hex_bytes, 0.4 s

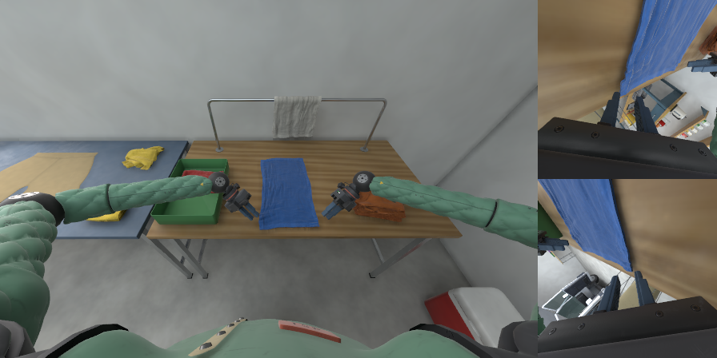R 254 678 427, -66 66 -35, 70 71 1, 26. L -68 678 423, 66 67 -34, 71 -70 0, 26. Base. Head 0 46. Camera 731, 0 72 69, 100 0 0

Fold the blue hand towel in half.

9B76CB67A66F77659899A9B491F66998176BA5AA3B800800800800800
